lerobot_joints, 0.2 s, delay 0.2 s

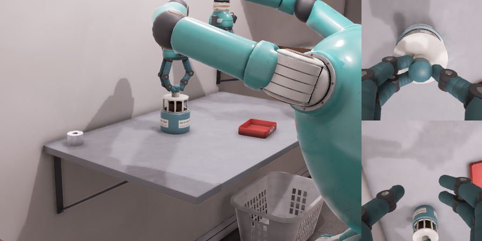R joints 136 66 -80 77 106 -102 -136, 592 -217 954, 1 0 -100, -100 1 -1, 43, tips 0 -31 145, 12 29 146, -12 29 146. L joints 134 39 -81 69 -76 93 -53, 593 15 876, 0 -1 -100, -37 -93 1, 19, tips 0 18 145, 12 -18 146, -12 -17 146. Torso joints 300. Base. Camera -360 1195 1206, 60 -75 -28, -78 -62 2
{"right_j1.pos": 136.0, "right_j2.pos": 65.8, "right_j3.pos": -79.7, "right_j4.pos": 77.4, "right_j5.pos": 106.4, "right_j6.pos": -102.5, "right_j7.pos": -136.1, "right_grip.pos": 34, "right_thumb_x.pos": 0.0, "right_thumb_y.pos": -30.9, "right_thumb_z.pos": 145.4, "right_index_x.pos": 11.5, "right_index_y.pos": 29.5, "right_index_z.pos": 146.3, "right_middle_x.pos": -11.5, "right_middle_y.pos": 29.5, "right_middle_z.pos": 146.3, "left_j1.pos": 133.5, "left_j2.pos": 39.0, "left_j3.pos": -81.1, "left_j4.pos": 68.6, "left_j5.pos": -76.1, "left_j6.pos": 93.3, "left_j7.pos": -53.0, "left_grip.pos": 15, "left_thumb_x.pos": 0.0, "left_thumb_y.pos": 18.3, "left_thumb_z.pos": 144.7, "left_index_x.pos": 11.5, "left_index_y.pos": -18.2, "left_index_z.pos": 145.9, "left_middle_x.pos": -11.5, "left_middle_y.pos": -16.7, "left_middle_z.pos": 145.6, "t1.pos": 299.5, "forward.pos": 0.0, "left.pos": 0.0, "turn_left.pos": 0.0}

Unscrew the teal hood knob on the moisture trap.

{"right_j1.pos": 136.1, "right_j2.pos": 65.8, "right_j3.pos": -79.7, "right_j4.pos": 77.2, "right_j5.pos": 106.4, "right_j6.pos": -102.6, "right_j7.pos": -136.2, "right_grip.pos": 35, "right_thumb_x.pos": 0.0, "right_thumb_y.pos": -31.1, "right_thumb_z.pos": 144.8, "right_index_x.pos": 11.5, "right_index_y.pos": 29.9, "right_index_z.pos": 146.3, "right_middle_x.pos": -11.5, "right_middle_y.pos": 29.9, "right_middle_z.pos": 146.3, "left_j1.pos": 136.0, "left_j2.pos": 39.2, "left_j3.pos": -86.0, "left_j4.pos": 68.2, "left_j5.pos": -72.6, "left_j6.pos": 90.7, "left_j7.pos": -2.3, "left_grip.pos": 3, "left_thumb_x.pos": 0.0, "left_thumb_y.pos": -5.9, "left_thumb_z.pos": 133.3, "left_index_x.pos": 11.5, "left_index_y.pos": 1.2, "left_index_z.pos": 138.5, "left_middle_x.pos": -11.5, "left_middle_y.pos": 0.3, "left_middle_z.pos": 139.2, "t1.pos": 298.7, "forward.pos": -0.2, "left.pos": -0.2, "turn_left.pos": 0.0}
